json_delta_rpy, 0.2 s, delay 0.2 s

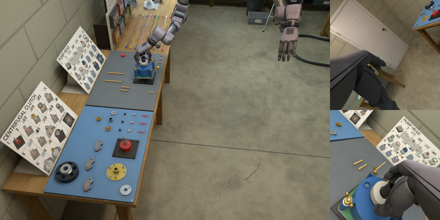R 432 -432 139, 1 0 -100, 40 -92 1, 52, tips 14 14 124, 24 81 125, 5 81 125, -12 43 56, -28 41 51. L 523 387 408, 26 20 -94, -95 24 -21, 96, tips 15 12 123, 26 -105 124, 5 -106 125, -16 -106 122, -40 -102 103. Base. Camera 1867 171 1213, -68 -21 -70, -30 95 0

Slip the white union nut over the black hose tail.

{"right": {"position": {"x": -0.7, "y": 0.1, "z": 0.4}, "rotation": {"roll": 0.0, "pitch": -0.1, "yaw": -21.2}, "grip": 0.39, "thumb": {"thumb_x": -0.1, "thumb_y": -1.4, "thumb_z": 0.1}, "middle": {"middle_x": 0.0, "middle_y": 1.0, "middle_z": -0.2}}}
